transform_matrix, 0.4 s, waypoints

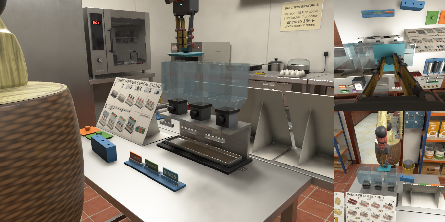R 715 -93 430, 4 2 -100, 26 97 3, 26. Base. Camera -208 -598 435, 81 53 -24, 54 -84 -2
matrix: -0.965 0.260 0.043 0.715 0.261 0.965 0.018 -0.093 -0.037 0.029 -0.999 0.430; gripper: 0.026
base: 0.000 0.000 0.000

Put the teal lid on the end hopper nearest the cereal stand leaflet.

matrix: -0.965 0.259 0.052 0.739 0.260 0.965 0.031 -0.042 -0.043 0.044 -0.998 0.425; gripper: 0.017
base: 0.000 -0.001 0.000
